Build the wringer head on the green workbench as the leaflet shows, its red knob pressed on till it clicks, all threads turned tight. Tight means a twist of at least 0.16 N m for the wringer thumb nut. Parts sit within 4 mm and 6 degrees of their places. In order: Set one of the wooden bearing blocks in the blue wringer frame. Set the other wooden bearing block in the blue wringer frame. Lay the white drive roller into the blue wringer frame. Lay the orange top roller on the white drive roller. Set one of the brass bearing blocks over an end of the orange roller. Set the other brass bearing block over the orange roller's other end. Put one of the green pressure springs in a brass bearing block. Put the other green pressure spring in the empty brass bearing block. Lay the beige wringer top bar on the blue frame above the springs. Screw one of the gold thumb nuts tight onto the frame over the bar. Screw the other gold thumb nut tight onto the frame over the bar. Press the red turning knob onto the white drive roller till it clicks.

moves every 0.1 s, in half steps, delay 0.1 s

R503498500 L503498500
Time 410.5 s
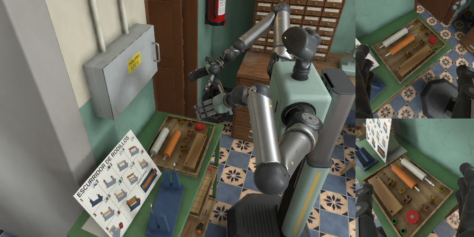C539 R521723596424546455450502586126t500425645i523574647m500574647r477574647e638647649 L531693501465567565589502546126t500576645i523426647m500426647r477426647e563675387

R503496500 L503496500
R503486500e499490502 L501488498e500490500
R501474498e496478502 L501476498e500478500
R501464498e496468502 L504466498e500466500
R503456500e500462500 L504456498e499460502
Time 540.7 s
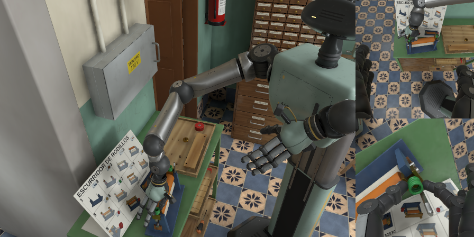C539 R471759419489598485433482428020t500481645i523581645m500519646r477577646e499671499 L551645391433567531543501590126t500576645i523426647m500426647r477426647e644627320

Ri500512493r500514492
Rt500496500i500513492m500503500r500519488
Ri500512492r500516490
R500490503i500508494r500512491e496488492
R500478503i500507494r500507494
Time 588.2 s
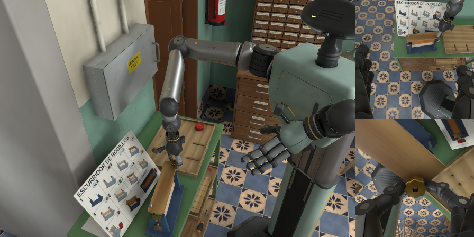C539 R487750473500600500457500590027t500478644i523592638m500522646r477593637e500640536 L551645392433567531543502590126t500576645i523426647m500426647r477426647e644627320

R503498502500604500500i500493504e500506503
R504496501500604500500
R504496501500604500500i500494503
R504498501500604500500i500494503
R504496501500602500500
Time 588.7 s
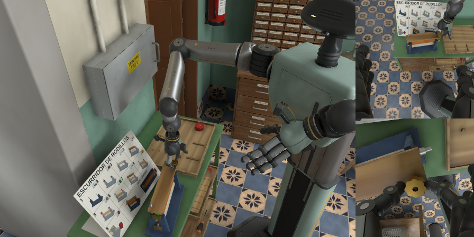C539 R487750473500600500552500586026t500478644i523582643m500522646r477585643e500643538 L550645392433567531543502590126t500576645i523426647m500426647r477426647e645627320

R504496501498604499500e500508500
R504498501498604499500
R504496501501604498500
R504496501501606498500
R504496501500602500500e500506500
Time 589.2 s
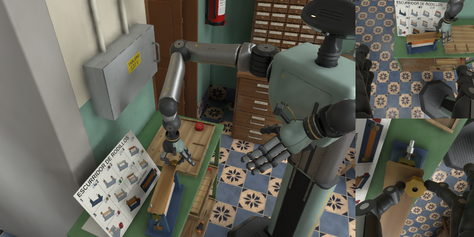C539 R487750473500600500600500505026t500477644i523578645m500522646r477585643e501646539 L550645392433567531543502590126t500576645i523426647m500426647r477426647e645627320

R504496501500602500500
R503496500500604500500
R503496500500606500500
R503496500500604500500e500504500
R503496500498604499500
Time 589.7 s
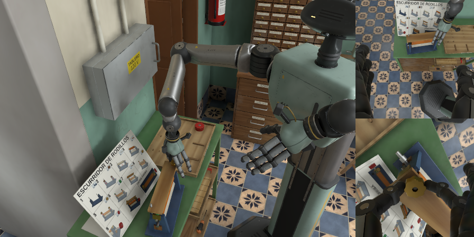C539 R487750473500600500560500420026t500477644i523578645m500522646r477585643e501648540 L550645392433567531543502590126t500576645i523426647m500426647r477426647e644627320

R503496500500602500500
R503496500500604500500
R503496500500604500500e500504500
R503496500500604500500
R503496500500604500500
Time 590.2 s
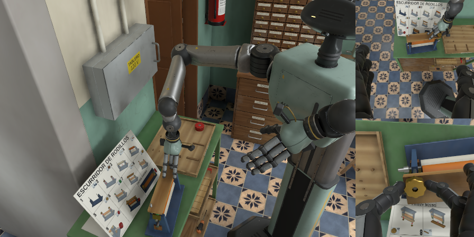C539 R488750473500600500466500406026t500478644i523578645m500522646r477585643e502650540 L550645392433567531543502590126t500576645i523426647m500426647r477426647e644627320

R503496500498604499500
R502496501498604499500e502506501
R502496501500594500500
R503496500502566501500
R502496501500540500500t500514495m500479492r500502499
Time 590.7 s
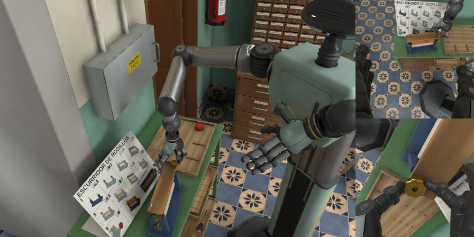C539 R488750473500600500404500473026t500477644i523578645m500522646r477585643e502652541 L551645392433567531543502590126t500576645i523426647m500426647r477426647e644627320

R502496501500520500500t500502499m500496499r500501500
Rt500499500m500501500
R503496500500496500500
R503496500500474500500t500500499r500499500
R502498501500436500500t500499500m500500499r500499501e496490495
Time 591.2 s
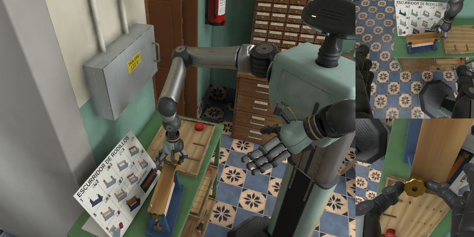C539 R488750473500600500400500490031t500475645i523578645m500524646r477585642e502653541 L551645392433567531543502590126t500576645i523426647m500426647r477426647e645627320

R502498501500408500500t500497500i500503499m500503500r500501500
R502498501499398502500t500497500m500503500r500500501
R502500501499396502500t500497500m500502500r500502499
R503500502500396500500t500499500i500502499r500503498e496490492
R502498501500398500500t500499500i500511493r500511493
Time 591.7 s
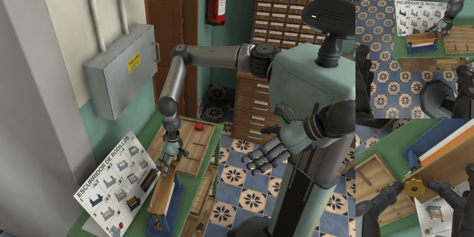C539 R488750473500600500438500421036t500472645i523581644m500527646r477585643e502651541 L551645391433567531543502590126t500576645i523426647m500426647r477426647e644627320

R502498501500396500500i500514492r500508494
R504500501500396500500i500515490r500508494
R503498500499396502500i500512491m500501500r500509493e496490492
R503498500499396502500i500505496r500508493
R502498501502396501500i500506495r500506495
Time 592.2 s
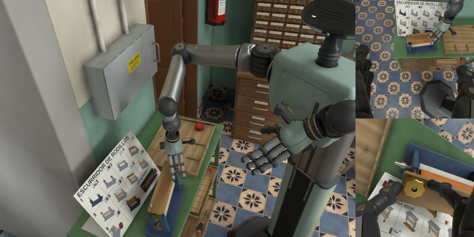C539 R488750473500600500531499405037t500471645i523596635m500527646r477597634e501649540 L551645392433567531543502590126t500576645i523426647m500426647r477426647e644627320

R502498501502396501500i500504496
R502498501500398500500i500503497r500504497e498490496
R503500502500398500500i500502498r500502498
R503500500499396502500
R503498500499396502500e496486492
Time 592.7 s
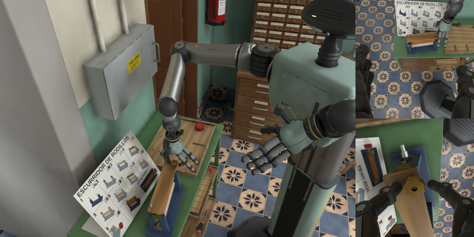C539 R488750473500600500596500472038t500471645i523602630m500527646r477602630e501646539 L551645392433567531543502590126t500576645i523426647m500426647r477426647e645627320

R502498501500396500500r500502498
R502498501500396500500
R502498501499396502500
R502498501499396502500
R503500502500396500500e497490490
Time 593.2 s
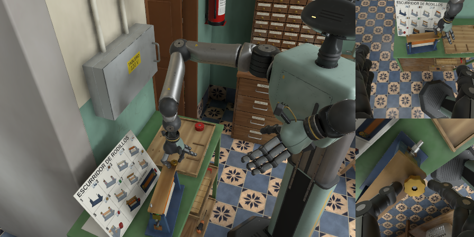C539 R488750473500600500576500565038t500471645i523602629m500527646r477601631e500644538 L551645391433567531543502590126t500576645i523426647m500426647r477426647e644627320

R504500501500396500500
R503498500499396502500
R503498500499410502500t500502500m500498500r500502498e498488489
R502498501500438500500t500504500m500496500
R502498501500466500500
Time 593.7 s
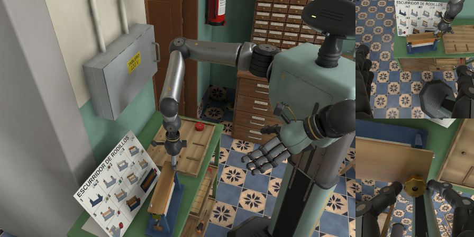C539 R488750473500600500492500600038t500472645i523602629m500527646r477601631e500641537 L551645392433567531543502590126t500576645i523426647m500426647r477426647e644627320

R503498502500486500500t500504500m500496500
Rt500504500m500501500
Rt500504500
Rt500505499i500499501m500490498r500502498
R502500501500518500500t500510497i500494505m500483495r500498502
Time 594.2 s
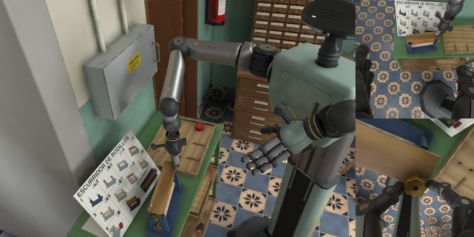C539 R488750473500600500476500597032t500476645i523602629m500526646r477600632e500640537 L551645392433567531543502590126t500576645i523426647m500426647r477426647e644627320

R502500501500558500500r500494504
R502498501500590500500t500511496i500494505m500484495r500493505
R502498501500602500500t500512496i500494505m500483495r500494505
R502498501500602500500t500515495i500493505m500479493r500493504e498506499
R502498501500604500500t500517494i500493505m500476491r500493504
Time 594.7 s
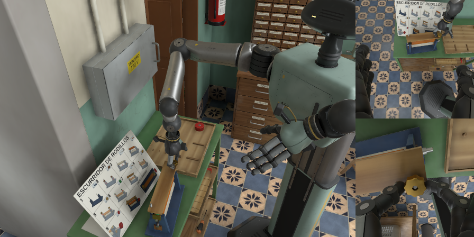C539 R488750473500600500542500591028t500477645i523595636m500523646r477592637e500643538 L551645392433567531543502590126t500576645i523426647m500426647r477426647e644627320

R502498501500604500500t500519493i500494504m500473489r500493504
R500498503501604498500t500521491i500494504m500470487r500493504
R502498504501604498500t500523490m500468485r500493504
R502498504500606500500e500506500
R502498504500604500500r500496502
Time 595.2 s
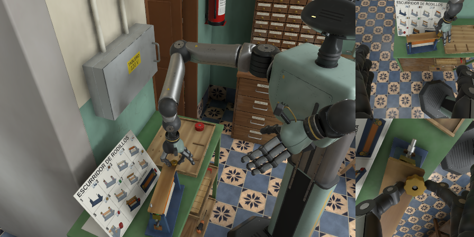C539 R487750473500600500599500515027t500477644i523586642m500522646r477581644e500646538 L550645391433567531543502590126t500576645i523426647m500426647r477426647e644627320

R505498503500604500500
R505496503501604498500
R505498503501604498500
R506498502500604500500e500502500
R506496502500604500500
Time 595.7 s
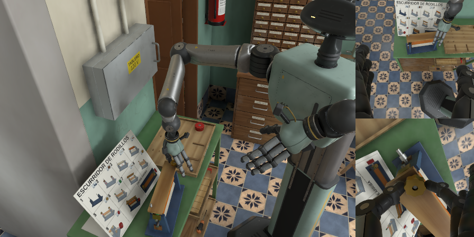C539 R487750473500600500567500426026t500478644i523585642m500522646r477579645e501648539 L550645392433567531543502590126t500576645i523426647m500426647r477426647e644627320

R506496502500604500500
R507496500500604500500
R507496500498602499500
R506496499498604499500e500506497
R507496497501604498500
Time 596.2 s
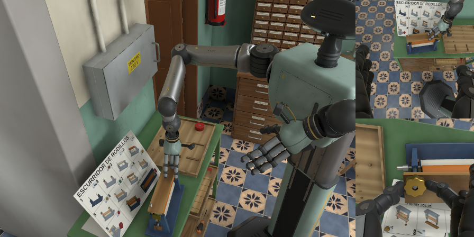C539 R487750474500600500476500403026t500478644i523585642m500522646r477579645e502650541 L550645392433567531543502590126t500576645i523426647m500426647r477426647e644627320

R507496497500604500500
R505496496498602499500
R505496496498602499500e500504497
R505496496500594500500
R503496495500568500500
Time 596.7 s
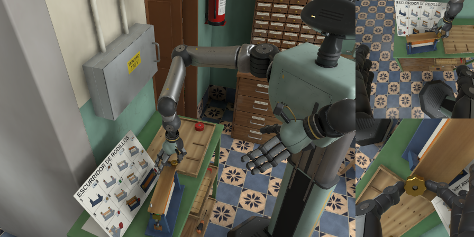C539 R488750474500600500406500465026t500478644i523585642m500522646r477579645e502652541 L550645392433567531543502590126t500576645i523426647m500426647r477426647e644627320

R502496497500540500500t500514495m500479492
R502496497499520502500t500502499m500496499
Rt500499500m500501500
R502496497500494500500
R502496497500474500500t500500499
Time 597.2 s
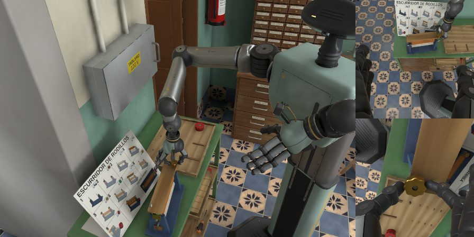C539 R488750474500600500400500491031t500476645i523585642m500524646r477579645e502653541 L551645392433567531543502590126t500576645i523426647m500426647r477426647e644627320

R501498498500438500500t500499500m500500499
R503498500500408500500t500498500m500502500e496490495
R502498501500398500500t500498500
R502498501500396500500t500498500
R502500501500396500500
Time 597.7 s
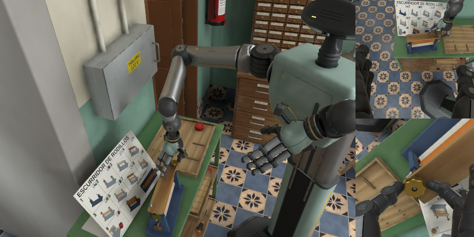C539 R488750473500600500431500428035t500473645i523585642m500526646r477579645e502651540 L551645391433567531543502590126t500576645i523426647m500426647r477426647e644627320

R502500501500398500500t500499500i500506496r500508496e496490492
R502498501500396500500t500499500i500510494m500501500r500514492
R503498500499396502500t500499500i500513491r500517489
R504500501499396502500t500499500i500511491r500515489
R502498501500398500500i500507494r500511492e496488492
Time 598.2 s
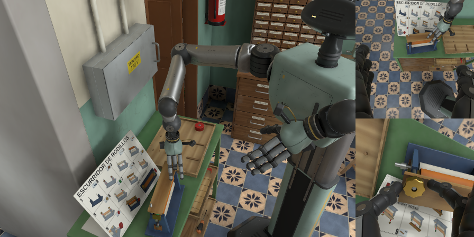C539 R488750473500600500521500402037t500472645i523595635m500527646r477593637e501650540 L551645392433567531543502590126t500576645i523426647m500426647r477426647e644627320

R502498501500396500500i500507494r500507495
R502498501500396500500i500505495
R503498500499396502500r500501499
R503498500499398502500i500502498e496486492
R503500502502398501500
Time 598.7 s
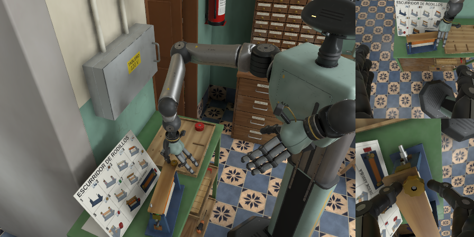C539 R488750473500600499593500463037t500472645i523601630m500527646r477601631e501647539 L551645392433567531543502590126t500576645i523426647m500426647r477426647e644627320

R502498501500396500500r500502498
R502498501500396500500
R502498501499398502500
R503498500499396502500r500503497e497488493
R503500502500396500500
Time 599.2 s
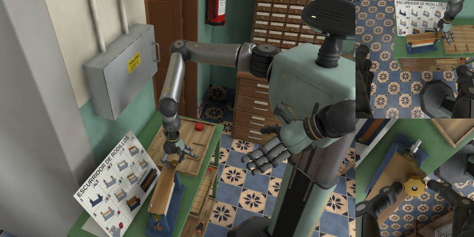C539 R488750473500600500582500557037t500472645i523603629m500527646r477601631e500645538 L551645392433567531543502590126t500576645i523426647m500426647r477426647e644627320

R502498501500396500500
R503500500499396502500
R503498500499396502500e497484490
R502498501500410500500t500502500m500498500r500502498
R502498501500440500500t500504500m500496500
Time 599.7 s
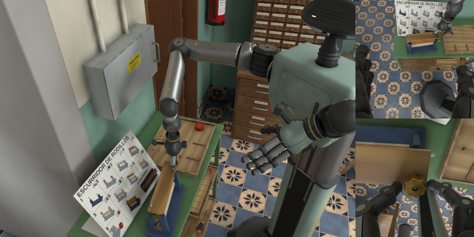C539 R488750473500600500499500600037t500472645i523603629m500527646r477601631e500642537 L551645392433567531543502590126t500576645i523426647m500426647r477426647e645627320

R503500502500468500500
R503498502499486502500t500504500m500496500
Rt500504500m500501500
R503498500500500500500t500504500
Rt500506498i500498501m500489497r500502498
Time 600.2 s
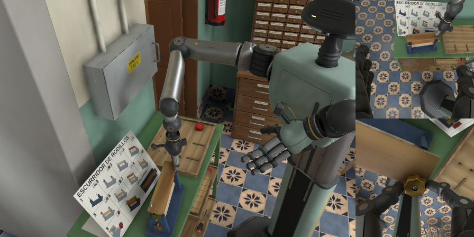C539 R488750473500600500477500597031t500476645i523603629m500525646r477600631e500640537 L551645392433567531543502590126t500576645i523426647m500426647r477426647e644627320

Rt500514495i500494505m500476492r500499501
R502498501500516500500t500521491i500494505m500465484r500496503
R502498501500554500500i500494505r500494505
R502498501500586500500t500522491i500494505m500466485r500493505
R502498501500598500500i500493505m500467485r500493505
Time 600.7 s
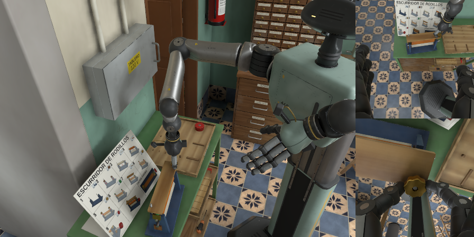C539 R488750473500600500503500600027t500478644i523596635m500522646r477595635e500641537 L551645392433567531543502590126t500576645i523426647m500426647r477426647e644627320

R502498501500600500500i500493504e500506503
R502498501500600500500i500493504r500494504
R502496501500598500500i500493504
R503496502500598500500i500493504r500496502
R503498502500600500500i500493504
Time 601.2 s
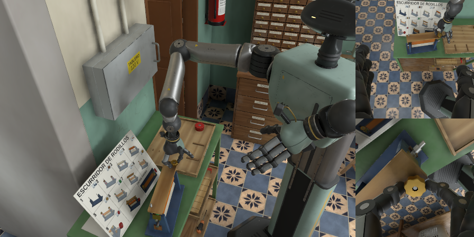C539 R487750473500600500582500557026t500478644i523585641m500522646r477587641e500644538 L550645391433567531543502590126t500576645i523426647m500426647r477426647e644627320

R503498502501600498500i500493503r500498501e500504500
R503496502501600498500r500496502
R504496501500598500500
R504496501500598500500
R504496501500598500500e500506500
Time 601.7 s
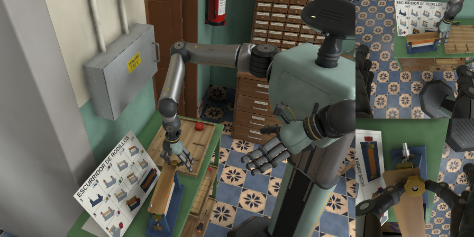C539 R487750473500600500594500467026t500478644i523577645m500522646r477582644e501647539 L550645392433567531543502590126t500576645i523426647m500426647r477426647e644627320

R504496501500592500500r500498501
R504496501500578500500
R504496501498564499500
R504496501498558499500
R506496499500558500500
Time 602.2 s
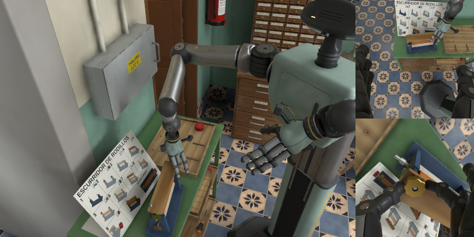C539 R487750473500600500546500411026t500478644i523577645m500522646r477580644e501649540 L550645392433567531543502590126t500576645i523426647m500426647r477426647e644627320

R506496499500560500500e497500493
R506496499500558500500
R506496499500558500500
R504498501500496500500
hold
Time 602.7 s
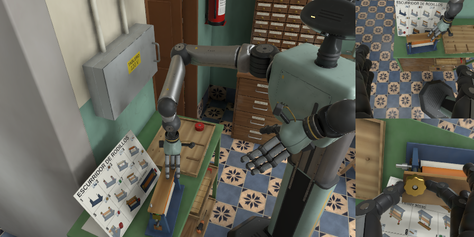C539 R487750474499600500498500400026t500478644i523577645m500522646r477580645e501650540 L550645392433567531543502590126t500576645i523426647m500426647r477426647e644627320

hold
hold
R507498500
hold
R510498500500502500500
R513498499500510500500
